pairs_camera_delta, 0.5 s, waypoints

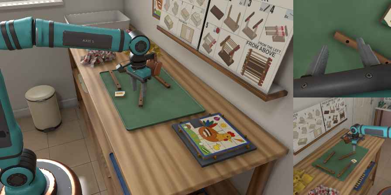R -34 -29 1080, 1 84 54, -66 -40 64, 56. Camera 646, 0 -84 -55

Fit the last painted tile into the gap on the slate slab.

position x=-93 y=-23 z=+83 rotation rx=+0.5 ry=+28.2 rz=+18.8
